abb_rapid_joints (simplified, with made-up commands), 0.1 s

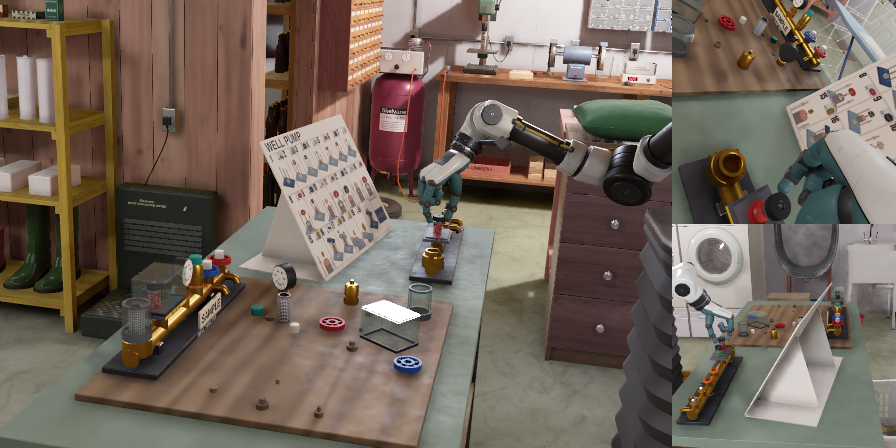R joints 21 41 92 60 -81 -31, 501 -401 1001, 0 -2 -100, 82 58 -1, 15, tips 14 25 124, 15 68 125, 6 43 74, -10 40 65, -21 39 59. Torso joints 446. Base. Camera 418 1358 1482, 16 -95 -28, -98 -18 4
MoveAbsJ [20.6,40.6,92.5,59.8,-81.2,-31.4], v10, fine, tool0;
g_MoveTo 15.3;
Set_thumb [14.4,25.4,124.1];
Set_index [15.0,68.4,125.2];
Set_middle [6.1,43.2,73.9];
Set_ring [-9.8,40.5,65.5];
Set_little [-21.2,38.8,59.4];
Set_torso [445.7];
Set_base [0.0,0.0,0.0];

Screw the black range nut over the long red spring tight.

MoveAbsJ [32.2,37.7,77.4,67.8,-96.2,-61.2], v800, fine, tool0;
g_MoveTo 15.6;
Set_thumb [14.3,25.2,124.0];
Set_index [14.9,67.7,125.1];
Set_middle [6.0,43.4,74.2];
Set_ring [-9.8,40.6,65.4];
Set_little [-21.0,38.9,58.9];
Set_base [-0.1,0.1,0.0];
